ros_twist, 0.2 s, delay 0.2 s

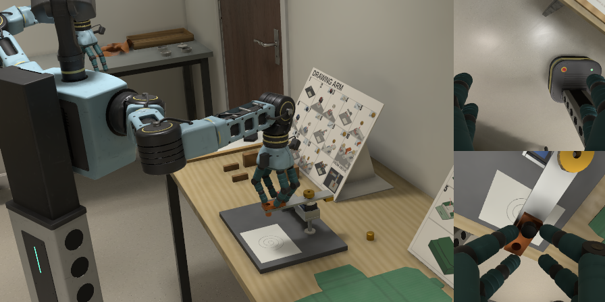R 191 -526 144, -9 0 -100, -1 -100 0, 20, tips 18 -18 131, 19 18 131, -19 18 131, -19 -18 131. L 406 426 290, 0 0 -100, 0 -100 0, 112, tips 19 66 131, 19 -66 131, -19 -66 131, -19 66 131. Base. Camera -816 -1293 830, 68 61 -40, 64 -76 -8

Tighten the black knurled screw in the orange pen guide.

right_twist: {linear: {x: 0.032, y: -0.026, z: -0.002}, angular: {x: 0.00, y: 0.00, z: 2.18}}
right_gripper: {position: 0.020}
right_thumb: {thumb_x: 0.000, thumb_y: 0.000, thumb_z: 0.000}
right_index: {index_x: 0.000, index_y: 0.000, index_z: 0.000}
right_middle: {middle_x: 0.000, middle_y: 0.000, middle_z: 0.000}
right_ring: {ring_x: 0.000, ring_y: 0.000, ring_z: 0.000}
left_twist: {linear: {x: 0.000, y: 0.000, z: 0.000}, angular: {x: 0.00, y: 0.00, z: 0.00}}
left_gripper: {position: 0.112}
left_thumb: {thumb_x: 0.000, thumb_y: 0.000, thumb_z: 0.000}
left_index: {index_x: 0.000, index_y: 0.000, index_z: 0.000}
left_middle: {middle_x: 0.000, middle_y: 0.000, middle_z: 0.000}
left_ring: {ring_x: 0.000, ring_y: 0.000, ring_z: 0.000}
cmd_vel: {linear: {x: 0.000, y: 0.000}, angular: {z: 0.00}}
